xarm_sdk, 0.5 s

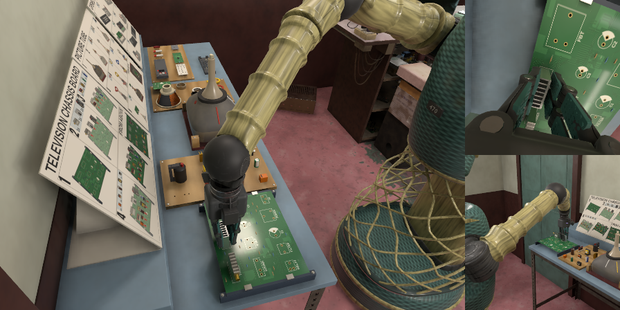R 850 241 47, 1 0 -100, -100 -10 -1, 18. Camera 913 667 658, -13 -75 -65, -99 16 2
arm.set_servo_cartesian([850.4, 240.5, 46.8, -179.4, 0.0, -84.4])
arm.set_gripper_position(134)

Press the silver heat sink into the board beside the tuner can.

arm.set_servo_cartesian([851.0, 239.5, 33.6, -179.4, -0.1, -84.4])
arm.set_gripper_position(2)
